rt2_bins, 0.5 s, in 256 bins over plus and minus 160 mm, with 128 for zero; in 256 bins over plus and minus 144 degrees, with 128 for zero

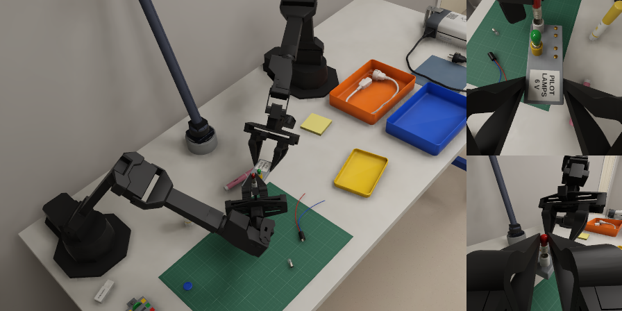R 345 -98 163, -74 67 0, 67 74 2, 9. L 307 -21 124, 18 -57 -80, -96 -27 -2, 45. Camera 987 -656 1109, -56 44 -71, 70 71 -11

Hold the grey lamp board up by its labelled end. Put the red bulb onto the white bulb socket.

0 128 128 124 128 128 129 255 128 128 128 128 128 128 120
